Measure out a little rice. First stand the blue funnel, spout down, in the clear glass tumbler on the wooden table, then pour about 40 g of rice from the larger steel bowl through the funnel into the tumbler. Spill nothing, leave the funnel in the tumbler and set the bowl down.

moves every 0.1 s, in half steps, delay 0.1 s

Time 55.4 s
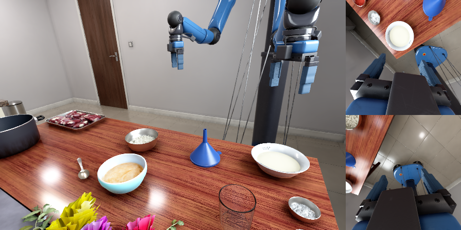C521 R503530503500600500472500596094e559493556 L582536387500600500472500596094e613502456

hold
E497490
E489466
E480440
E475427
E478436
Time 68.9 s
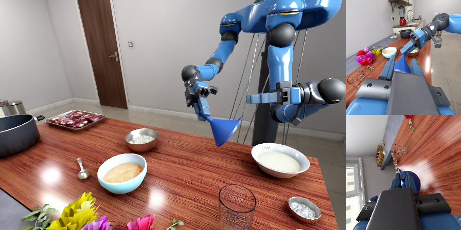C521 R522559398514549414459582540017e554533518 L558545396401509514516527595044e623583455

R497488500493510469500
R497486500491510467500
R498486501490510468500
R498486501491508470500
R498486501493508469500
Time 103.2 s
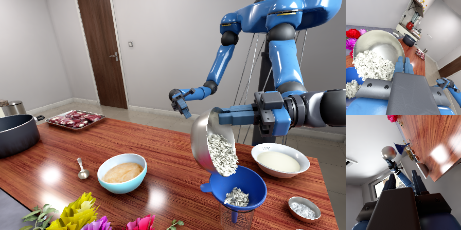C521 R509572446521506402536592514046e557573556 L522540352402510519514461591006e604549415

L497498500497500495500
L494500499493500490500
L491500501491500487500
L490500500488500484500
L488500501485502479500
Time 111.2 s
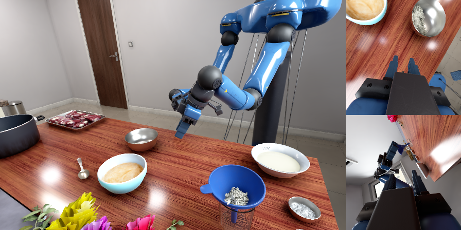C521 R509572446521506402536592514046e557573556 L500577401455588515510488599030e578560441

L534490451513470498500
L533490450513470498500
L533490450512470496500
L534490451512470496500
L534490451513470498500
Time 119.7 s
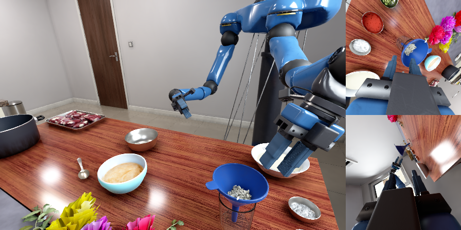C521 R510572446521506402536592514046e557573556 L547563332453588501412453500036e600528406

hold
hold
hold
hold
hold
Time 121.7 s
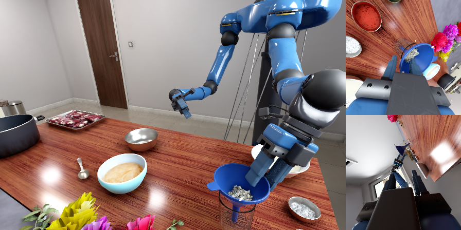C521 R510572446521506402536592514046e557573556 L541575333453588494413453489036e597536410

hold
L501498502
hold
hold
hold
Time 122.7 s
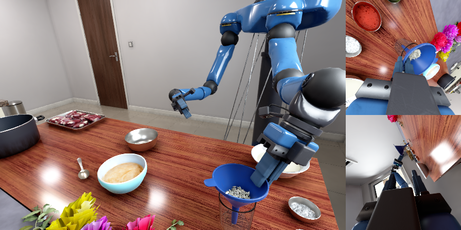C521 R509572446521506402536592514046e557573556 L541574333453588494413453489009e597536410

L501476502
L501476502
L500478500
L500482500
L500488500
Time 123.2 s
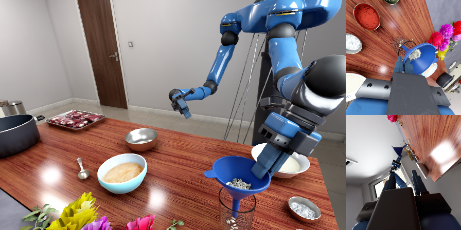C521 R510572446521506402536592514046e557573556 L541568333453588494413453489008e597534409

hold
hold
hold
L507424510504500495500
L512374514506500491500
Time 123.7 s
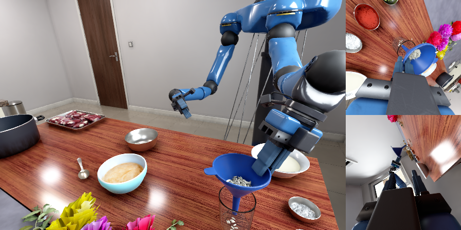C521 R509572446521506402536592514046e557573556 L541565333454589495412453488009e597534409

L500476500
L484618484
L481566484502500499500
R499502496 L489404498
L509428509
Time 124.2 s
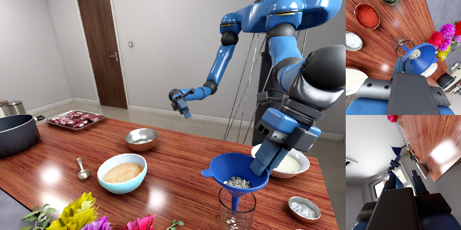C521 R509573446521507402536592514046e557573557 L539561332457590497411457487009e594526407

L530588515
L527570503
R498504494500500500500 L508416487
L489432495
R501496504 L477586519
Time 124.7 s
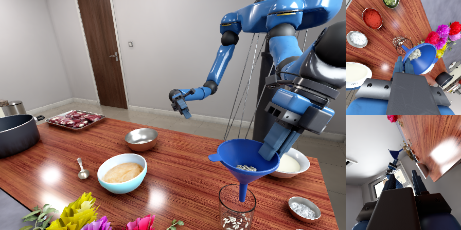C521 R509573445521506402536592514046e557573556 L543552331457590496411457488009e596525406

L481570521
R499502498 L497414510
L510432493
R504496502 L515586480
L506568477
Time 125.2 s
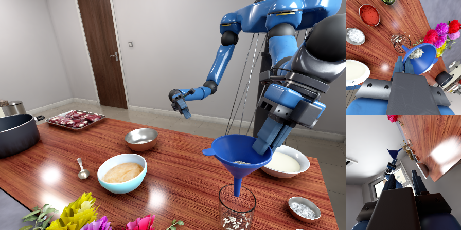C521 R510572446521506402536593513046e557573556 L542563333457590497410457488009e595527407

R499502498 L492414486
L497430510
R501496504 L510586532
L514582524
R500502497 L513426501
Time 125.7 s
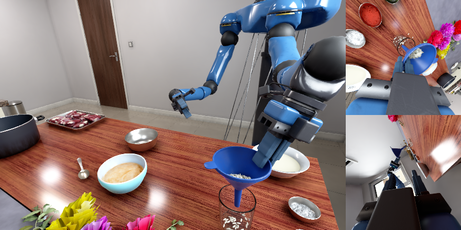C521 R510572447521506402536593513046e557573556 L542566335458591497410458487009e595529408

L500422490
R502496503 L480574492
R500498503 L474578498
L486426505
L508422501
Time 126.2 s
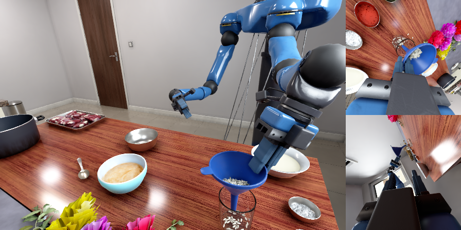C521 R509572446521506402536592513046e557573556 L539562333457590497410457487009e594528408

R503496505 L529576499
L526580492
R499502498 L506428484
R499500498 L490424500
L486576529
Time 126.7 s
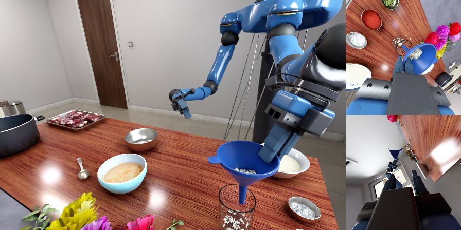C521 R510572445521506402536592514046e557573557 L542553330457590496411457488009e596524406

L492582530
R499502496 L505428511
L507414493
R502496503 L502552482
L492610479
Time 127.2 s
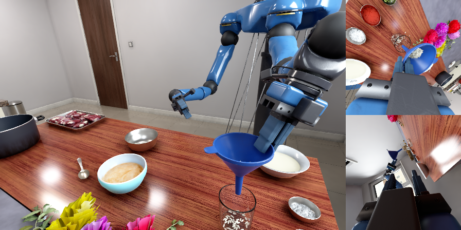C521 R510572446521506402536592513046e557573556 L541555334457590496411457488009e595526407

R499502498 L489482488
L495392503
R502496503 L514504517
L528602519
R499500498 L520498501
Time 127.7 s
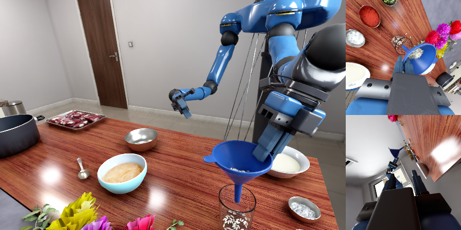C521 R510572447521506402536592513046e557573557 L543565335457590496411457488009e596532409

L502400489
R501498502 L481506501
L472602515
R498502501 L484494511
L504398502
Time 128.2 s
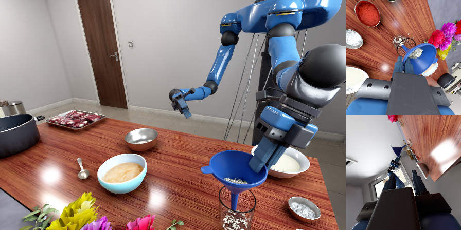C521 R510572447521506402536592513046e557573557 L539565335457590497410457487009e594530408

R503496500 L518504490
L519602482
R499500498 L506496484
L494398495
R501498502 L497500520
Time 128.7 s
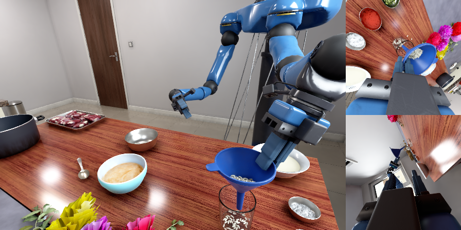C521 R509572445521506402536592514046e557573557 L541556331457590496411457488009e595525406

R502498506 L504608534
L510510518
L508392497
R501498502 L495482486
L481606487
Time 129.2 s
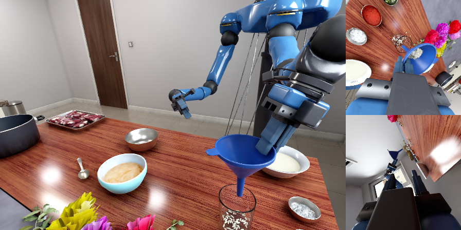C521 R510572445521506402536592513046e557573556 L542553333457590496411457488009e595527407

R499500498 L481524494
R499502496 L492394503
R501498502 L515472507
L531604505
L523530494
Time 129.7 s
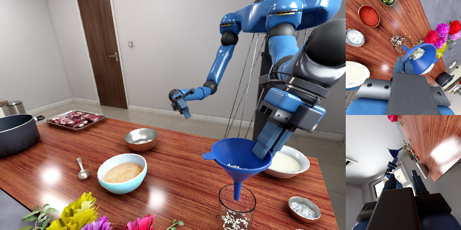C521 R510572447521506402536593513046e557573556 L542565334457590496410457488009e596530408

R499502496 L504398488
L485472506
L477604526
R500500500 L488528521
L505392504
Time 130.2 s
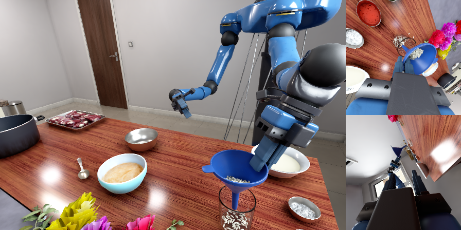C521 R509572447521506402536592513046e557573556 L540567336458591497410458487009e595530408

R503496500 L511462488
L507606475
R500500500 L498552480
L490400492
R500500500 L499442513
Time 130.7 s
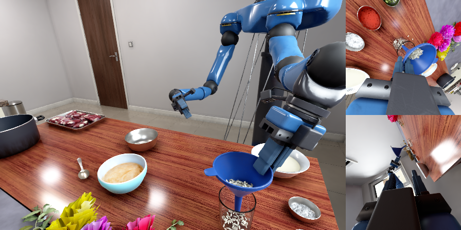C521 R509572445521506402536592514046e557573556 L540555331457590497411457487009e594521406

L518596529
L520570518
R499500496 L514412495
L500414490
R501496504 L488550501
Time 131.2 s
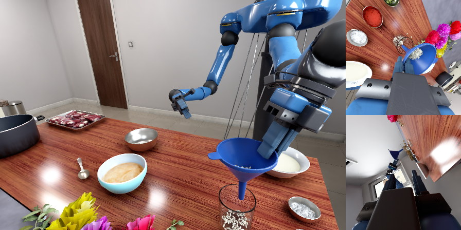C521 R509572445521506402536592514046e557573556 L543552333457590496411457488009e596528407

L485602503
R499502498 L493556497
hold
R503498500 L503498500
L502496503
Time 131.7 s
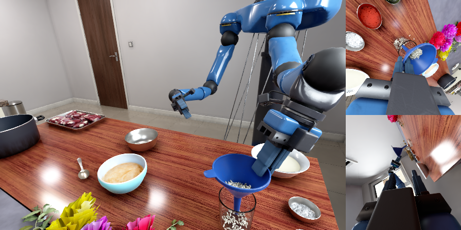C521 R509572446521506402536592513046e557573556 L541567333457590497410457488008e595530408

hold
R499500498
L500498500
R500500500 L495446496
L489378491
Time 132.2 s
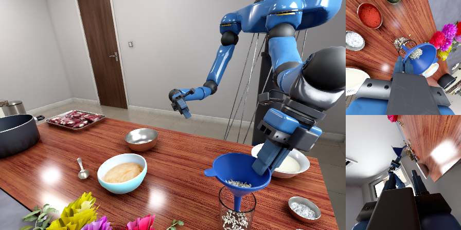C521 R509572446521506402536592513046e557573556 L541565333457590497410457487008e595530408

L500450503498500501500
L517602520
L521586517
L515424497
L496418491
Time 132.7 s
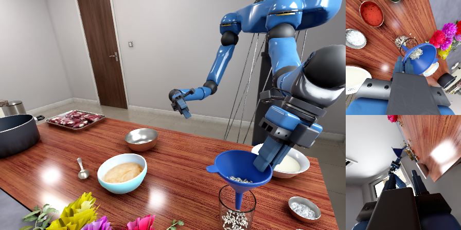C521 R509573445521506402536592514046e557573556 L543557334457590496411457487009e596529408

L473572500
L470578506
R498502497 L487426506
L510424500
R504496502 L529576492
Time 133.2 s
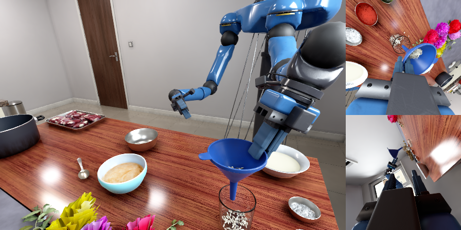C521 R509572445521506402536592513046e557573556 L540554334457590495411457488009e594526407

R502498503 L523578484
L502424482
L491420501
R501498504 L491572533
L498592536
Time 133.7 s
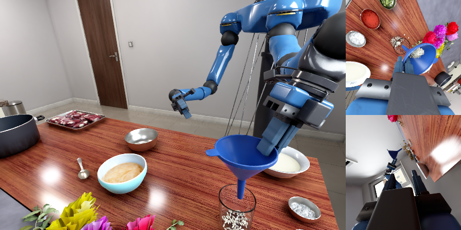C521 R510572446521506402536593513046e557573556 L541561334457590496411457488009e595529408

L508442511
L509406491
R502496503 L497534482
L485616479
R497502500 L482498488
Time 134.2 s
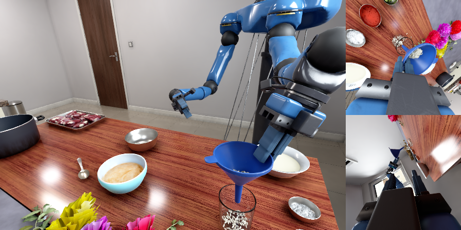C521 R510572446521506402536593513046e557573556 L541563333457590497411457488009e595528407

L492390503
L518486515
L535602515
L525514497
R499502496 L501398487
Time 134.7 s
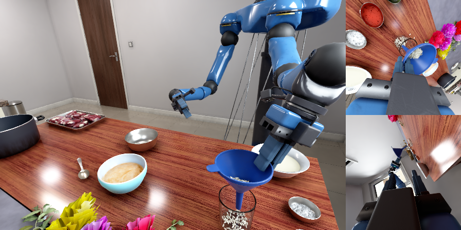C521 R510572447521506402536592513046e557573556 L544566335457590496411457487009e596532409

L481488504
R501496504 L472604522
L483512517
R499502498 L504394502
L517486486
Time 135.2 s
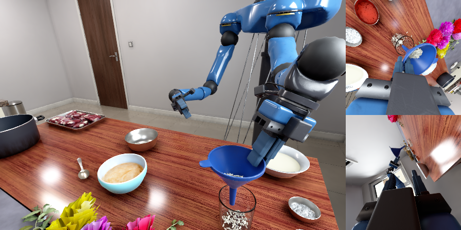C521 R509572446521506402536592513046e557573557 L539558335457590496411457488009e594531409

L514602475
L502512479
R498500497 L493394493
L498478518
R502496503 L511610536
